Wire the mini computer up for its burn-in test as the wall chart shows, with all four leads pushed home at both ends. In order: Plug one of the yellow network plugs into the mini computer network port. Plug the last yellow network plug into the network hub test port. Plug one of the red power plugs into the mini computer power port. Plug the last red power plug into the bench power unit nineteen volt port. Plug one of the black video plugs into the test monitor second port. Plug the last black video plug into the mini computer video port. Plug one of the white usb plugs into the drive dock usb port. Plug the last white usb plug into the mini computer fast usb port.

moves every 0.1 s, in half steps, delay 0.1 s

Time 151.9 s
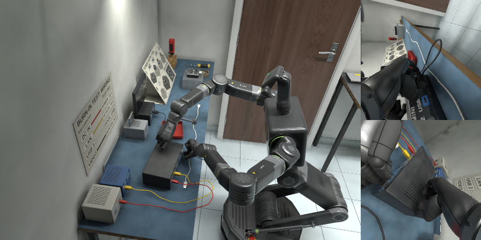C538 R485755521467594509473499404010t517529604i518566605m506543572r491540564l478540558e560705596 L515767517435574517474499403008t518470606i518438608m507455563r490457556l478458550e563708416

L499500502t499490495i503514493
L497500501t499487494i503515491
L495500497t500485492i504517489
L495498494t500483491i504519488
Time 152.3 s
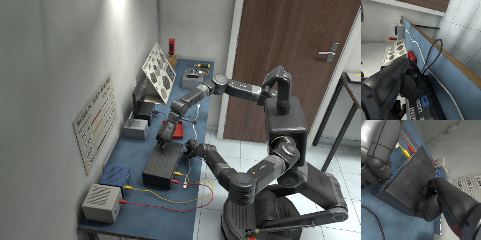C538 R485755521467594509473499404010t517529604i518566605m506543573r491540564l478540558e560705596 L515767517435574517474499403008t518470606i518438608m507455563r490457556l478458550e563708416

L492498494500500500500t501481489i505521486
hold
L495496504
hold
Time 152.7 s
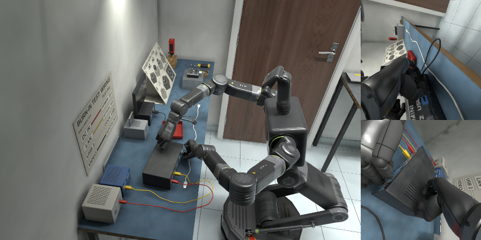C538 R485755521467594509473499404010t516529604i518566605m506543573r491540564l478540558e560705596 L514767517435574518474500404008t517469606i518438608m507455563r490457556l478458550e564708416

L494496505
hold
hold
hold
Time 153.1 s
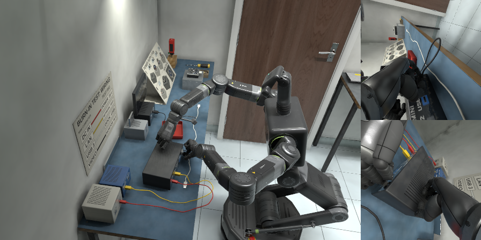C538 R485755521467594509473499404010t516529604i518566605m506543573r491540564l478540558e560705596 L514767517435574517474500403008t518469606i518438608m507455563r490457556l478458550e563708416

L495498504
L493498503
hold
hold
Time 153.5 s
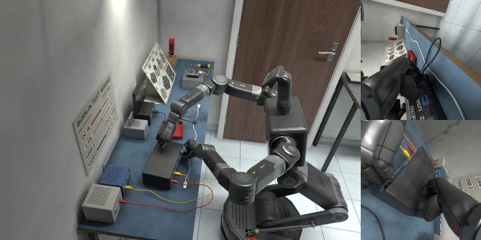C538 R485755521467594509473499404010t516529604i518566605m506543573r491540564l478540558e560705596 L514767517435574517474500404008t519469606i518438608m507455563r490457556l478458550e563708417

L492498504
hold
hold
L489498502
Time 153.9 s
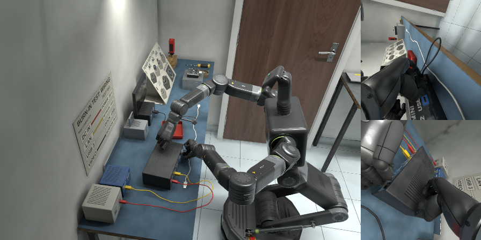C538 R485755521466594509473499404010t516529604i518566605m506543573r491540564l478540558e560705596 L514767517435574517474500403008t519469606i518438608m507455563r490457556l478458550e563708417

L486498503
L484498501
L482500502
hold
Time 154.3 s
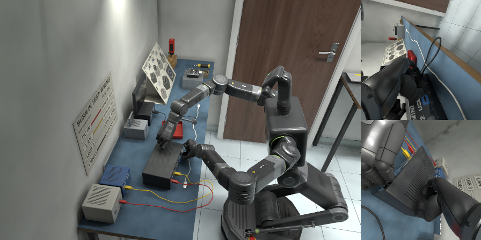C538 R485755521466594509473499404010t516529604i518566605m506543573r491540564l478540558e560705596 L513767517435574517474499404008t519469606i518438608m507455563r490457556l478458550e563708417

Lt501481489i505520487
hold
hold
hold
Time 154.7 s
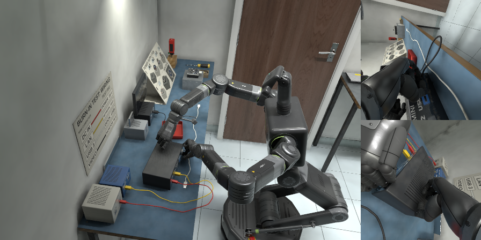C538 R485755521467594509473499404011t516529605i518567605m506543573r491540564l478540558e560705596 L512767517435574518473500404008t520469606i518438608m507455563r490457556l478458550e563708417

L499500497
L505500496
L508500496
hold
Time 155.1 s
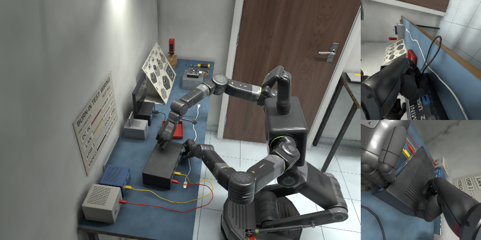C538 R485755521467594509473499404011t516528605i518567605m506543573r491540564l478540558e560705596 L513767517434573518474499404008t519469607i518438608m507455563r490457556l478458550e563708417

hold
hold
R502498501500500500500
hold
hold
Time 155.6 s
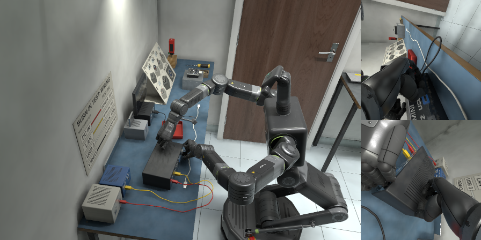C538 R485755521467594509473500404012t516528605i518567605m506543573r491540564l478540558e560705596 L513767517434573518474500404008t519469607i518437608m507455563r490457556l478458550e563708417

hold
R503500502
R504496501
hold
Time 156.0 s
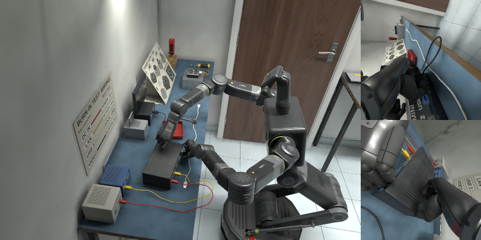C538 R485755521467594508473499404013t517527606i517567606m506543573r491540564l478540558e560704596 L513767517435574518474500404008t518469607i518437608m507455563r490457556l478458550e563708416

R502498501i500501501
R502498501
R502500501 Lt502483492i504517490
R503506502t501499500r500500501 L503500499t500494497i501507497
R504516505t500498500i499502501m500500501l501500501 L500500500t500501500i500499500
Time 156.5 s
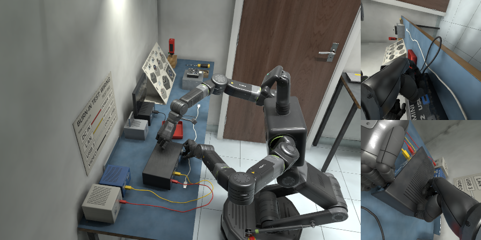C538 R485755521467594509473499404014t517526606i517568607m506543573r491540564l478540558e560704596 L513767517435574518474500404008t518469607i518437608m507455563r490457556l478458550e563708416

R504516505501500498500t500497500i499503501 L498500499
R504516505r500500501 Lt500502500i500498500
Rt500497501i499503502l500499501 Lt500503500i500498500
L502498501t499505500i499495500m500500501r500501501l500500501
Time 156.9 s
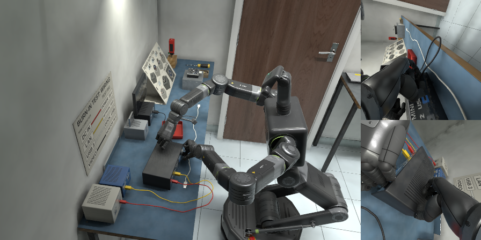C538 R485755521467594508473499404016t516525605i517569606m506543574r491540566l479540559e560705596 L512767517435574517474500403011t518471607i518435609m507455563r490457556l478458550e563708416

R505512503503498499500t501497502i499504503 L506498502i499495499m500501505r500502504l501503503
R505510503 L509498501i499497499m500500506l500501504
R503506502i499504503 L516498499i500500499m500500506r500501507l501502504
R503500502i499504503 L519496496i500501500m500500506r500501505l501501505
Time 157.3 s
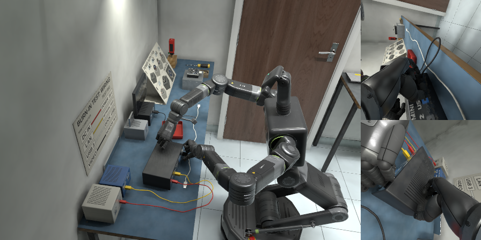C538 R485755522467594508474499404018t516523606i517569606m506543574r491540566l479539560e560705596 L513767517435574517474500403017t517475607i517430608m507456568r490459559l478460554e563708416

R503482502503504499500i499504503 L519480496500496500500r500500504
R504464505503508502500i499504503 L516464499500492500500m500501503r500500502l500499503
R516456530507518505500t500501500i500501501 L515452496499482502500r500500502l500500502
R532462563508528506500i501498499e528430544 L517452492497472501500
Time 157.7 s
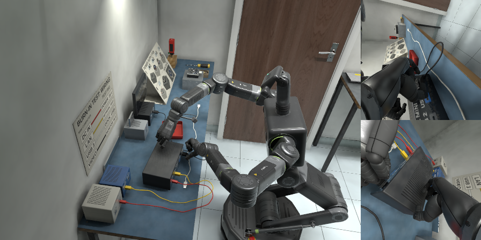C538 R486751522467594511470501405021t517522607i516573610m506543574r491540566l479539560e561703596 L516763516434574515477500403017t517475607i517431608m507456573r490459565l479461558e566708414

R543478590510534507500i501497498e541424564 L515464489499464502500l500500501
R548492600510534507500e548430564 L511480488499462502500
R549504602511534505500t500500499 L507492486499462502500
R550506604511534505500 L506498485499462502500
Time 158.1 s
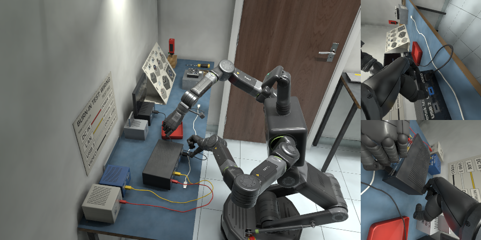C538 R494747540467591525450505414019t517523607i517571608m506543574r491540566l479539560e568689607 L519757512432573498501499400016t517475607i517431608m507457574r490460566l478461560e566708414

R550506604509534504500e548458550 L506500485498462503500
R549506606508536506500 L506500485498462503500
R550506604511536505500 L507502483499460502500e476494527
R550506604511534505500 L506502485499460502500
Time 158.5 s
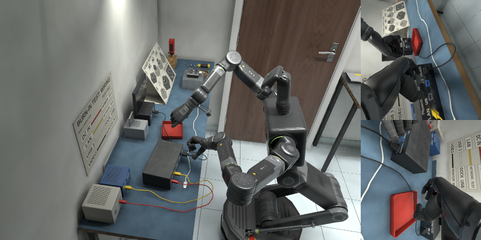C538 R503749562471587538430508429019t517523606i517570608m506543574r491540566l479539560e579679618 L519757508434572480528498404016t517475607i517431608m507457574r490460566l478461560e563709417

R548506603511534505500e538506558 L506502485498462503500
R548506603511534505500e537516559 L504502483498462503500
R548506603511534505500e535524558 L504502483499462502500
R547506605511534505500e537528556 L504502483497462501500
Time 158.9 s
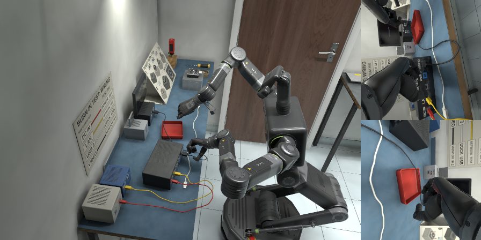C538 R513750583478583551415509447019t517523606i517570608m506543574r491540566l479539560e587679630 L520758504440571462552499415016t517475607i517431608m507457574r490460566l478461560e558708423

R547504605511536505500e537534556 L505502482497462501500
R547506605511536505500e538540555 L504504481496460502500
R549506606513536506500e543534551 L504504481498460503500
R549508606513534506500e544546552 L502502482499462502500
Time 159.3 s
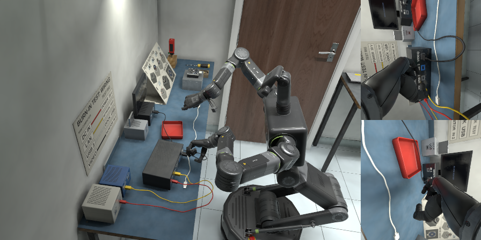C538 R523751604488579560405508470019t517523606i517570608m506543574r491540566l479539560e596685642 L521759499452570447573498432016t517475607i517431608m507457574r490460566l478461560e553707430

R547506605513534506500e547544549 L504502481499462502500
R547508605511534505500e546554546 L502502479499460502500e483494539
R545510601511536505500e543546537 L504502481499462502500e487482537
R544516598511536505500 L501502481499462502500e490470536
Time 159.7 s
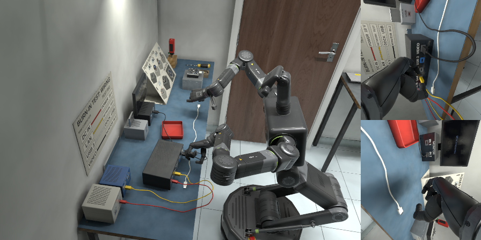C538 R532753626499574568400505493019t517523606i517570608m506543574r491540566l479539560e606694652 L522759495467569436589499454016t517475607i517431608m507457574r490460566l478461560e549707438

R535528577511534505500e518534517 L501502481497466501500e492470536
R524538550511530505500e493538507 L501502484497470501500e494472530
R511544522509524504500 L502500487499476502500e497476522
R503538507508518503500 L501500488499482502500e498482513
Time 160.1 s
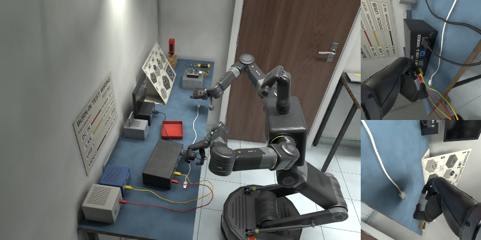C538 R539759640513569571401501516019t517523606i517570608m506543574r491540566l479539560e611702656 L523760492482568429597499474016t517475607i517431608m507457574r490460566l478461560e548702444

R499524497 Le499490509
hold
hold
hold
